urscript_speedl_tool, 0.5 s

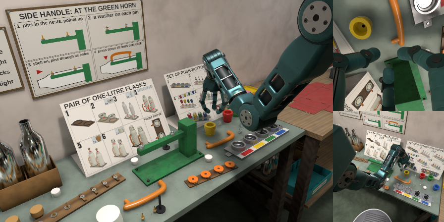R 174 484 981, 0 100 0, -26 0 -96, 30, tips 0 -23 152, 21 12 152, -20 12 153. Base. Camera 1391, -2 44 90, 100 5 0

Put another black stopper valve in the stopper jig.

speedl(in_tool([-0.218, 0.088, -0.045, 0.00, 0.00, -0.49]), a=5)
rq_move(203)
set_thumb([0.000, 0.000, 0.000])
set_index([0.000, 0.000, 0.000])
set_middle([0.000, 0.000, 0.000])
set_base([0.000, 0.000, 0.000])
